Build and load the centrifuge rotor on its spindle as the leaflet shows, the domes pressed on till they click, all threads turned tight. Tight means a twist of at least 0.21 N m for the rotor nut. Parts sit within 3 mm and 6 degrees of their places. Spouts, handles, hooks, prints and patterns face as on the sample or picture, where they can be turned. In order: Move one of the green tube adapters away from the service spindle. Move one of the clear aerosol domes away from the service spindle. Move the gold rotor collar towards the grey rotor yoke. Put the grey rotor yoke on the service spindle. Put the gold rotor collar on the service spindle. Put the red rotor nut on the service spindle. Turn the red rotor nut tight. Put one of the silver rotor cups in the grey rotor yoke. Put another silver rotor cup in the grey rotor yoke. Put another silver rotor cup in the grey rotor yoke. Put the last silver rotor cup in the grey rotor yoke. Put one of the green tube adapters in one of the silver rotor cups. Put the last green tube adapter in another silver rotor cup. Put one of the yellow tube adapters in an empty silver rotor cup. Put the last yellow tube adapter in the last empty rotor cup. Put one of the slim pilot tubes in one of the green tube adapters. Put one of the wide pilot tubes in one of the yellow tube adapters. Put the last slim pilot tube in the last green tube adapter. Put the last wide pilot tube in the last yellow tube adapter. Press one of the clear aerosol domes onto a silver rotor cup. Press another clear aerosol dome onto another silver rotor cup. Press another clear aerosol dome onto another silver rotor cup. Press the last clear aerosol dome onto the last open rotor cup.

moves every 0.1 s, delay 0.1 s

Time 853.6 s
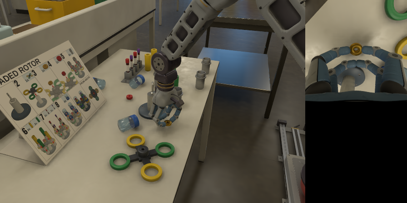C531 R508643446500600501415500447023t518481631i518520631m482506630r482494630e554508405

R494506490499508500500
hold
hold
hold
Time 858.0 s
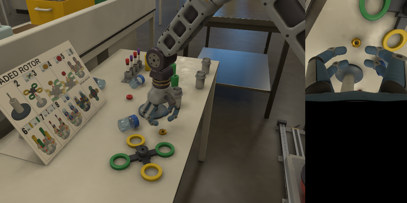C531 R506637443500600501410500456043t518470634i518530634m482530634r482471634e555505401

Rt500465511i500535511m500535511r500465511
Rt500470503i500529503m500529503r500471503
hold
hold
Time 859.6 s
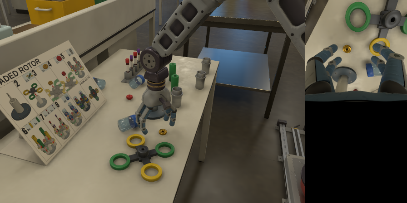C531 R500633431500600501409500459080t518449647i518546647m482546647r482454647e554502394

R492497483t500508500i500489500m500489500r500512500
R492497483499502500500t500508500i500489500m500488500r500512500
R492498483t500508500i500489500m500489500r500511500
R493499483500502500500t500508500i500495500m500495500r500505500
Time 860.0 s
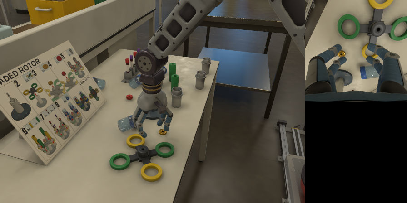C531 R497632425500600500408500461060t518458647i518534647m482534647r482467647e553501391

R493499482t500509500i500496500m500496500r500504500
R492499483500502500500t500510500
R492499483t500503499i500493499m500493499r500506499
R493499484500502500500t500501500i500499500m500499500r500501500
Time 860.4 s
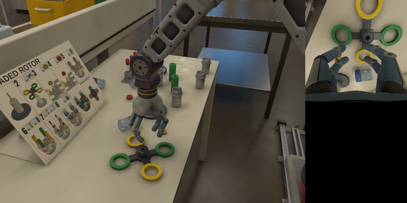C531 R493632416500600501407500464042t518469647i518528647m482527647r482473647e551500386

R494500485t500501500i500500499
R494501487t500503500i500502500m500502500r500498500
R495501488
R496501490499501500500
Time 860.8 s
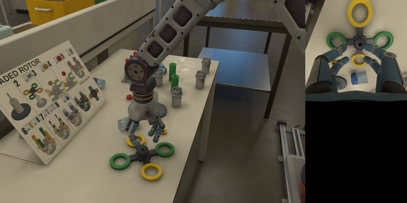C531 R491632411500600501406500465041t518471647i518528646m482527647r482473647e550500383

R497502492t500501500
R497503495
R498503497
hold
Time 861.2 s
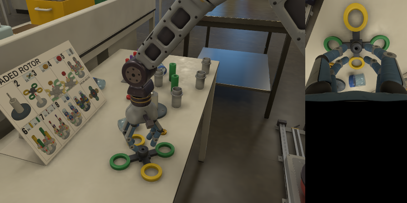C531 R489633408500600500406500466040t518472647i518528647m482528647r482472647e549501382

hold
hold
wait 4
R500509500
R501517500500500501500t500502500i500498500m500498500r500502500
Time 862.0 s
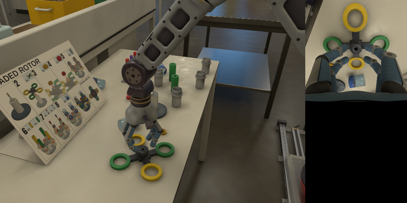C531 R489634408500600500406500466040t518472647i518528647m482528647r482472647e548502382

R501518500t500505500i500495500m500495500r500505500
R500512500t500505500
R500508500t500505500i500495500m500495500r500505500
R500502500t500505500i500495500m500495500r500505500
